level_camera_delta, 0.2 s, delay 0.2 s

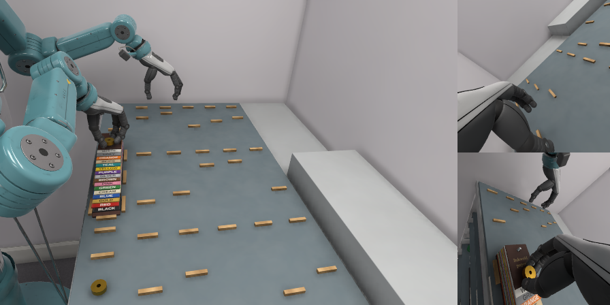R -258 429 704, 0 100 0, 62 0 78, 17, tips 13 31 124, 23 63 125, 7 63 124. L -172 409 974, 0 100 0, -97 0 -24, 66, tips 15 -7 124, 21 -87 126, 4 -87 125. Base. Camera 512, 5 52 85, 99 -10 0

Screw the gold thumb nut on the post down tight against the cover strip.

R499500503501595499485t504509497i499495499m500499499 L500500501500500500499t500500500i500500500m500500500 B500500500
